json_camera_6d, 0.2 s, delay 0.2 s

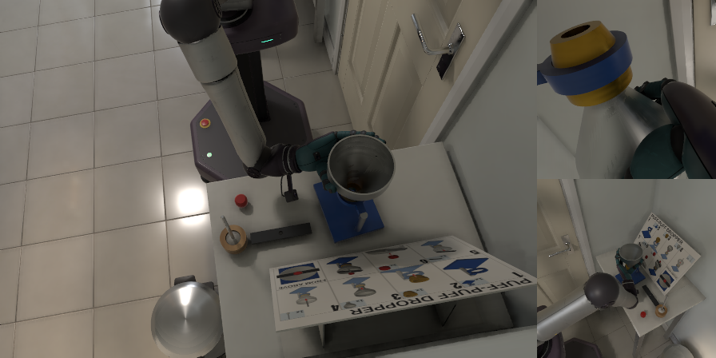R 173 -14 796, 47 34 -82, 82 -51 26, 96, tips 15 -18 120, 22 111 122, 4 115 120, -13 112 118, -29 106 101. Base. Camera 1790, -6 -40 -92
{"arm": {"position": [0.173, -0.014, 0.796], "rotation": [0.327, 0.791, 0.517, 0.823, -0.507, 0.257], "gripper": 0.096, "thumb": [0.015, -0.018, 0.120], "index": [0.022, 0.111, 0.122], "middle": [0.004, 0.115, 0.120], "ring": [-0.013, 0.112, 0.118], "little": [-0.029, 0.106, 0.101]}, "base": [0.000, 0.000, 0.000]}

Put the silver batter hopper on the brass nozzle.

{"arm": {"position": [0.174, -0.009, 0.806], "rotation": [0.327, 0.791, 0.517, 0.823, -0.507, 0.257], "gripper": 0.096, "thumb": [0.013, -0.002, 0.124], "index": [0.020, 0.095, 0.126], "middle": [0.005, 0.110, 0.121], "ring": [-0.011, 0.106, 0.120], "little": [-0.029, 0.106, 0.101]}, "base": [0.000, 0.000, 0.000]}
